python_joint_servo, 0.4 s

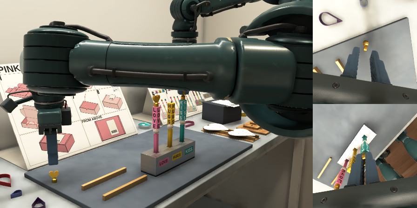R joints 127 18 -116 99 -57 75 108, 422 -45 207, 0 0 -100, -64 -77 0, 5. L joints 93 42 -101 75 95 -81 -91, 556 272 76, 1 -1 -100, 83 -56 1, 21. Torso joints 338. Base. Camera -101 686 370, 63 -75 -22, -76 -65 1
right.servo_j([2.209, 0.319, -2.021, 1.727, -0.991, 1.303, 1.880])
right.gripper.move(0.005)
left.servo_j([1.629, 0.726, -1.762, 1.314, 1.659, -1.421, -1.590])
left.gripper.move(0.021)
torso.move(0.338)
base.move(0.000, 0.000, 0.000)

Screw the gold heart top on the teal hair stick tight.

right.servo_j([2.256, 0.294, -2.084, 1.730, -0.937, 1.254, 2.162])
right.gripper.move(0.020)
left.servo_j([1.628, 0.726, -1.762, 1.314, 1.659, -1.420, -1.590])
